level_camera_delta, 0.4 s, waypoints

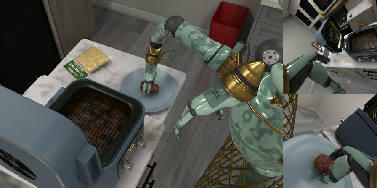R 35 948 784, -1 100 0, -36 0 -93, 47, tips 13 8 105, 18 68 106, 4 68 105. L 120 506 321, 0 100 0, 94 0 33, 81, tips 13 10 103, 18 -89 104, 3 -89 105. Camera 975, 0 78 62, 100 0 0

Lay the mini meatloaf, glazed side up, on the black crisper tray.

R500497500500500500482t500510499i500494499m500496499 L500500500500500500500
